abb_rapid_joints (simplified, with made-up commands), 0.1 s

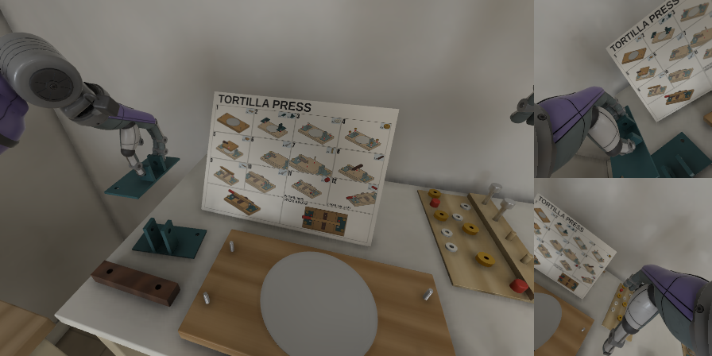R joints 125 52 -50 119 -98 112 -120, 445 -193 346, 0 0 -100, 100 0 0, 96, tips 15 -12 123, 21 106 124, 4 106 125, -13 107 122. L joints 95 77 -52 109 72 -74 31, 521 359 181, 0 0 -100, -100 1 0, 40, tips 15 -19 124, 24 -73 125, 6 -74 125, -11 -43 55. Torso joints 411. Base. Camera 179 23 447, 78 20 -59, 25 -97 0
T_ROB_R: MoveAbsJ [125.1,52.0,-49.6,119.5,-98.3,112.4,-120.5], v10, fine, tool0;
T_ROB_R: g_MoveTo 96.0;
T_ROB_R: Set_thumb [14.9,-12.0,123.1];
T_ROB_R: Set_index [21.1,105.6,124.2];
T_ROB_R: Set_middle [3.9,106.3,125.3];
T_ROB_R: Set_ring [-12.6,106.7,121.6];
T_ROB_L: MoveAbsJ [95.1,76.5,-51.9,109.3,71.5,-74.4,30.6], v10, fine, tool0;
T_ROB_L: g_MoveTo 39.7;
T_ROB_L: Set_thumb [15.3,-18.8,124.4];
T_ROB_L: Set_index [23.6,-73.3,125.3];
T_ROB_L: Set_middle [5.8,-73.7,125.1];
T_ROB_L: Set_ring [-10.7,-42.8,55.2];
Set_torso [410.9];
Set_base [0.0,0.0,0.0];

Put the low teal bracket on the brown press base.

T_ROB_R: MoveAbsJ [125.0,52.3,-49.5,119.5,-98.3,112.2,-120.6], v60, fine, tool0;
T_ROB_L: MoveAbsJ [95.2,76.4,-51.9,109.5,71.4,-74.7,30.8], v80, fine, tool0;
T_ROB_L: g_MoveTo 25.2;
T_ROB_L: Set_thumb [18.4,-55.9,112.2];
T_ROB_L: Set_index [21.7,-54.2,120.3];
T_ROB_L: Set_middle [5.3,-55.7,118.9];
T_ROB_L: Set_ring [-10.8,-42.8,55.2];
Set_base [-5.2,-17.5,1.1];
